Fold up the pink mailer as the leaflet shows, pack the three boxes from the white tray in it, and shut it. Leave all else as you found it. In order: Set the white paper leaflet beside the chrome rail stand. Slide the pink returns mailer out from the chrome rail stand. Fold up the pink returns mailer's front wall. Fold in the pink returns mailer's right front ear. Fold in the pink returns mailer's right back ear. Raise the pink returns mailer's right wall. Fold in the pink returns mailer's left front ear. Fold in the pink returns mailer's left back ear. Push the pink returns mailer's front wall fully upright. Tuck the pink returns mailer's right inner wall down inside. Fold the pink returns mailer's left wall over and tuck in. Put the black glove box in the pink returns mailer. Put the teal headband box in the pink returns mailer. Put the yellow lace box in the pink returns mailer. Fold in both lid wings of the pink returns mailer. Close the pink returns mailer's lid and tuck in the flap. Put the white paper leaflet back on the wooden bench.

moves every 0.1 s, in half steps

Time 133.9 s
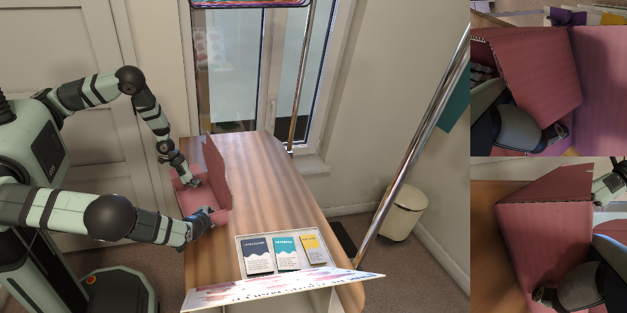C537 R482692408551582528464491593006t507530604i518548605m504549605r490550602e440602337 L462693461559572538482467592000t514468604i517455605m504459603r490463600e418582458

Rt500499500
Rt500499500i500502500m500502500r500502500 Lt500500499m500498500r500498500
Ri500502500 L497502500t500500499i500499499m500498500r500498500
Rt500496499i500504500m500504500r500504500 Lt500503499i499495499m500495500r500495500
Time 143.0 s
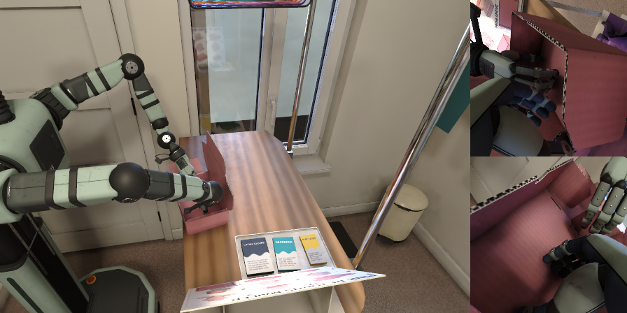C537 R473695424502600497465504594057t512505604i518574606m503575605r490575602e440604364 L461688456548586517464501593036t513483604i518435605m503432605r490435602e409582489

L498510504504498502500t500490498i500507499m500506499
Rm498509502 L501508504504498502500t501491498i500507499r500503500
Rm499509502 L500508506504496502500t501495500m500504500r500506500
L500506506504496502500t501494500i500505500m500504500
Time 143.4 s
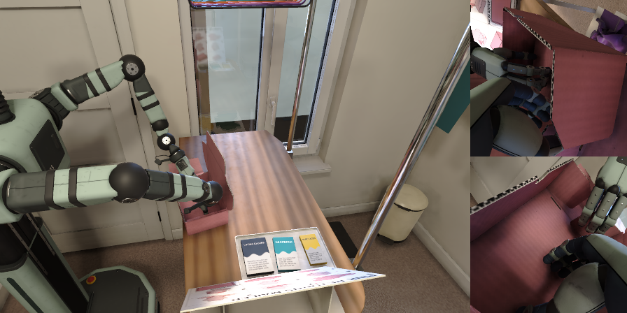C537 R473695424503600497465504594057t512505604i518574606m503575605r490575602e440604364 L461690457546586521463498593020t513473602i518442604m503438604r490438602e410583488

L500506506504496502500t500495499i500504500m500504500
L501504507505496503500t500494499i500505500m500505500r500504500
L502502509507498502500t500497500i500503500r500505500
L505498512506498498500t500496499i500503499m500504499
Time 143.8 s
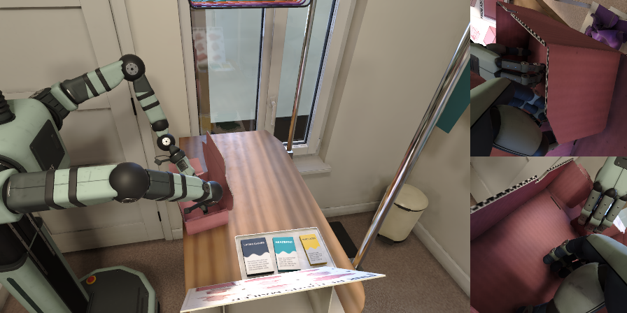C537 R473695424503600497466504594057t512505604i518574606m503575605r490575602e440604364 L461690458544586524460494592010t514468602i518447604m503443604r490443602e411582486

L506498513506498498500t500496499i500504499m500504500e497500505
Rm499509501 L506498513506498498500t500495498i500504499r500503500e497500505
Ri499499499 L506496510502500496500t499508503i500496502m500499501e498500504
L502496506496502495500t499510504m500501501r500505500
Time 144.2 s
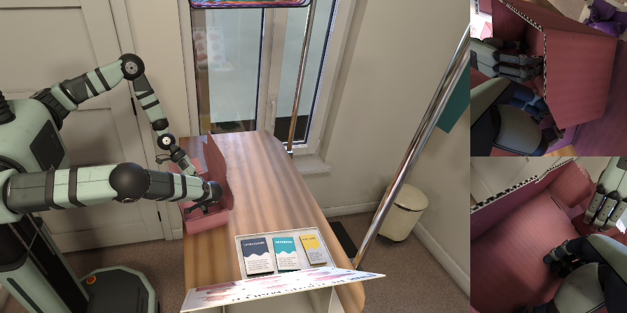C537 R473695424503600497466504594057t512505604i518574605m503575605r490575602e440604364 L462689461546584528459492591004t514465601i518450604m503446604r490448602e410581487

L501496502495504497500t499510503m500503501r500505500
Rm499508502 L500498503495504497500r500505500
L498496501492504497500i500499500m500505500r500506500
Ri501500501 L498496501492506497500m500505500r500506500
